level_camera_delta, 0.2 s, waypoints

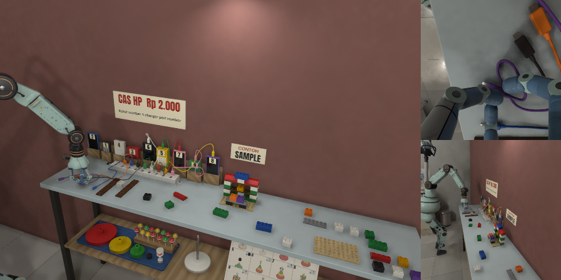R -619 810 1296, -4 100 -3, 80 5 60, 22, tips 0 9 131, 21 12 133, -21 13 133. Base. Camera 829, 1 39 92, 100 -4 0

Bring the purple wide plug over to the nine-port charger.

R499505498498495503501t500501500i500500500m500500500 B500499500
